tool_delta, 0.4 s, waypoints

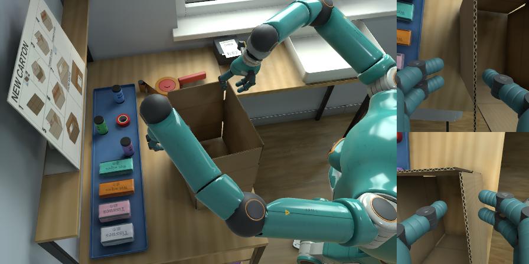R 94 802 756, -29 94 16, 94 24 26, 36, tips 0 -27 145, 12 26 147, -12 26 147. L -95 808 553, 4 95 30, 95 -13 27, 44, tips 0 31 145, 12 -30 146, -12 -30 146. Base. Camera 1144, -2 81 58, 100 2 0

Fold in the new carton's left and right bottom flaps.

R509490460500500500499t500500500i500500500m500500500 L511507460500500500499t500500500i500500500m500500500 B499499500
